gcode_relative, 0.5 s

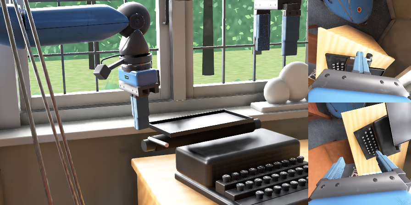R 521 105 1076, 0 0 -100, 0 100 0, 94. L 273 230 911, 7 4 -100, -24 97 2, 0. Camera 55 -724 1169, 25 95 -21, 97 -26 -3

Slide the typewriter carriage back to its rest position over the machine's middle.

T1 G91 G1 X0.0 Y-0.1 Z0.0
T2 G91 G1 X-2.3 Y-7.3 Z-14.7 A-0.1 B-0.6 C0.7 S0.0
